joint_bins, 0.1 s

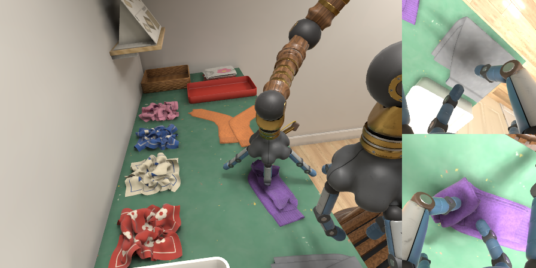R joints 27 38 -92 82 36 -93 -11, 553 -37 37, -6 -18 -98, 30 93 -19, 45, tips 0 -32 179, 140 0 163, 0 32 179, -141 0 162. L joints 84 50 -101 119 50 -101 29, 517 361 229, 0 0 -100, -99 10 0, 35, tips 0 28 179, 146 0 157, 0 -27 178, -143 0 160. Torso joints 560. Base. Camera 768 649 644, -1 -85 -52, -99 7 -10

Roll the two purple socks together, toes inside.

140 125 123 136 126 137 122 58 128 128 128 127 128 129 128 128 128 129 128 129 128 128 128 128 128 128 128 46 128 128 128 128 128 128 128 128 128 128 128 128 128 128 128 128
